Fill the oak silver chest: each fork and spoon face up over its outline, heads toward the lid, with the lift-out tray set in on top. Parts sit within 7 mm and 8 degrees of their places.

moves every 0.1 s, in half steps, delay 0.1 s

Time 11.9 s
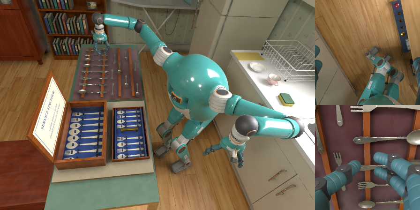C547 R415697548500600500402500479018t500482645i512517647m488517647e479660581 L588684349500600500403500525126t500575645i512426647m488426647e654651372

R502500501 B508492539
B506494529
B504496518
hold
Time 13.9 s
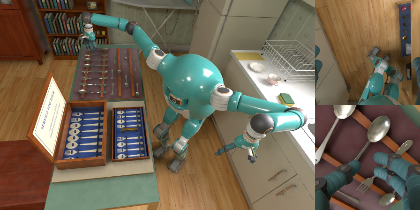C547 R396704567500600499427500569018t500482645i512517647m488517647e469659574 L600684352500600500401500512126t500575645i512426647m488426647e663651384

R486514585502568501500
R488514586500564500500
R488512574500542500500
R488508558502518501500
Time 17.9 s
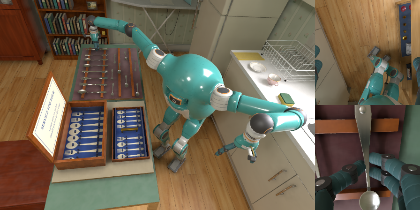C547 R395720598499600507481493598002t500490645i512509646m488508646e468663573 L600684352500600500401500512126t500575645i512426647m488426647e663651384

R508416463500488500500
R513430435500476500500
R517456410500462500500
R519478395499452497500
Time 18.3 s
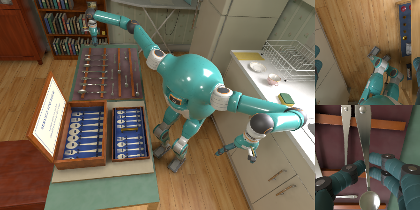C547 R397705587497600507468493594002t500490645i512509646m488508646e471658574 L600684352500600500401500512126t500575645i512426647m488426647e663651384

R521492391499446497500e517504510
R521498391497444498500e508510507
R521498391497444498500e499510502
R519498390497444498500
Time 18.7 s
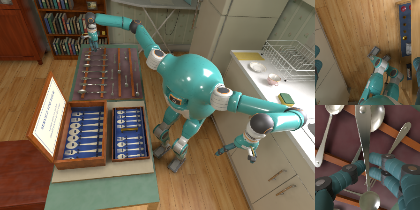C547 R401703563496600505433494574002t500490645i512509646m488508646e475658577 L600684352500600500401500512126t500575645i512426647m488426647e663651384

R519498390498444499500
R520498388498444499500
R521498391499444497500
R521498391498444496500e464502478
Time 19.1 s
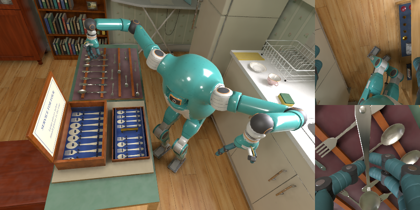C547 R405702539495600503408494539002t500490645i512509646m488508646e472658575 L600684352500600500401500512126t500575645i512426647m488426647e663652384

R519498390499444497500e460502474
R519496390498444499500e457494467
R521496391498444499500e454490461
R520496393499444497500e451488454
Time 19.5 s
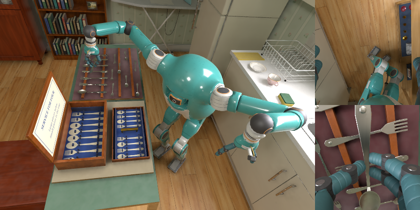C547 R410701515496600500400496497002t500490645i512509646m488508646e464657569 L600684352500600500401500512126t500575645i512426647m488426647e663652384

R518498392499444497500
R519498390498444499500
R521498391498444499500
R520498393501444498500
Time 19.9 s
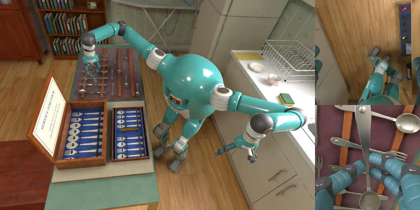C547 R413701493497600499408497460002t500490645i512509646m488508646e453654558 L600684352500600500401500512126t500575645i512426647m488426647e663652384

R518496392501446498500
R519498390500446500500
R519498390500444500500
R519498390500444500500e469482407
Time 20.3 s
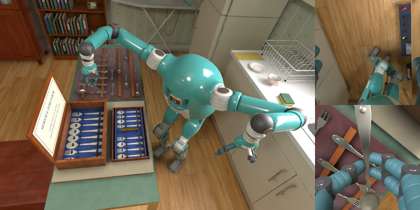C547 R418701466499600499437498422002t500490645i512509646m488508646e442651541 L600684352500600500401500512126t500575645i512426647m488426647e663652384

R519498390498444499500
R518498392500444500500
R520500393500444500500
R519502390500446500500
